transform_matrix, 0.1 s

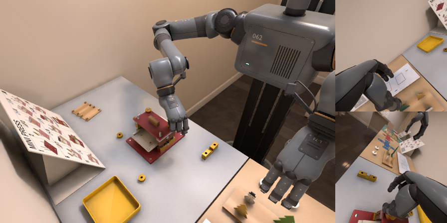R 479 -129 117, 1 -1 -100, 34 94 0, 17, tips 20 25 123, 26 73 125, 6 44 74, -13 40 66. L 534 218 255, 0 -1 -100, -100 0 0, 58, tips 17 -10 124, 27 -84 125, 6 -84 124, -16 -85 121. Base. Camera 848 212 666, -50 -53 -68, -71 71 -3
right matrix: -0.940 0.340 0.007 0.479 0.340 0.940 -0.007 -0.129 -0.009 -0.004 -1.000 0.117; gripper: 0.017; thumb: 0.020 0.025 0.123; index: 0.026 0.073 0.125; middle: 0.006 0.044 0.074; ring: -0.013 0.040 0.066
left matrix: -0.001 -1.000 0.002 0.534 -1.000 0.001 -0.010 0.218 0.010 -0.002 -1.000 0.255; gripper: 0.058; thumb: 0.017 -0.010 0.124; index: 0.027 -0.084 0.125; middle: 0.006 -0.084 0.124; ring: -0.016 -0.085 0.121
base: 0.000 0.000 0.000

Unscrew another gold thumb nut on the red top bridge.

right matrix: -0.939 0.343 0.006 0.489 0.343 0.939 -0.004 -0.148 -0.007 -0.002 -1.000 0.116; gripper: 0.025; thumb: 0.019 0.017 0.124
left matrix: -0.001 -1.000 0.001 0.535 -1.000 0.001 -0.008 0.217 0.008 -0.001 -1.000 0.255; thumb: 0.017 -0.009 0.124; middle: 0.006 -0.083 0.125; ring: -0.016 -0.084 0.121
base: 0.000 0.000 -0.001
